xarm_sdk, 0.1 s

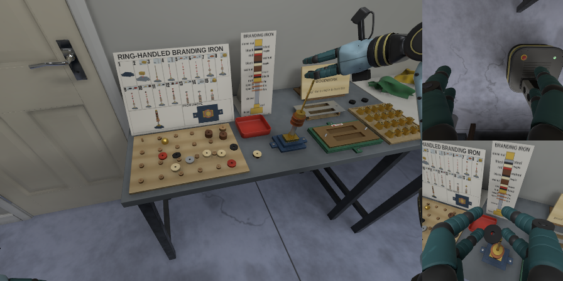R 568 -391 1080, 80 30 -52, 36 -93 1, 24, tips 19 -21 131, 19 20 131, -19 21 132, -19 -21 131. L 251 369 789, 0 0 -100, 0 -100 0, 112, tips 19 66 131, 19 -66 131, -19 -66 131, -19 66 131. Base. Head -12 45. Camera 131 -17 1302, 69 -15 -71, -21 -98 0
right.set_servo_cartesian([567.7, -391.3, 1079.9, 179.3, -58.4, 21.4])
right.set_gripper_position(186)
right.move_thumb(18.6, -20.7, 131.0)
right.move_index(18.6, 20.0, 131.3)
right.move_middle(-18.6, 21.0, 131.6)
right.move_ring(-18.6, -20.8, 131.4)
left.set_servo_cartesian([250.8, 369.1, 788.7, 179.9, 0.1, 0.0])
left.set_gripper_position(850)
left.move_thumb(18.6, 66.1, 131.0)
left.move_index(18.6, -66.1, 131.0)
left.move_middle(-18.6, -66.1, 131.0)
left.move_ring(-18.6, 66.1, 131.0)
base.move(0.0, 0.0, 0.0)
head.move(-11.9, 44.9)

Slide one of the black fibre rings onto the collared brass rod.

right.set_servo_cartesian([569.6, -407.0, 1068.2, 178.9, -58.4, 21.5])
right.set_gripper_position(188)
right.move_thumb(18.6, -20.2, 130.8)
right.move_index(18.6, 20.3, 131.4)
right.move_middle(-18.6, 16.4, 130.6)
right.move_ring(-18.6, -16.7, 130.4)
left.set_servo_cartesian([250.7, 369.3, 788.6, 179.9, 0.1, 0.0])
